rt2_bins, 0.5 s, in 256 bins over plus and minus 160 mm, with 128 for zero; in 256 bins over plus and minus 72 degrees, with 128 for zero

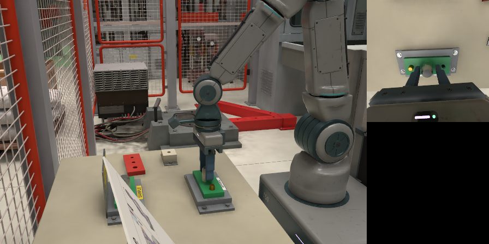R 350 -62 64, 0 1 -100, 5 -100 -1, 40. Base. Camera 565 740 483, -18 -93 -32, -98 19 -1

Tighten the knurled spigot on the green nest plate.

0 128 128 128 128 128 201 162 128 128 128
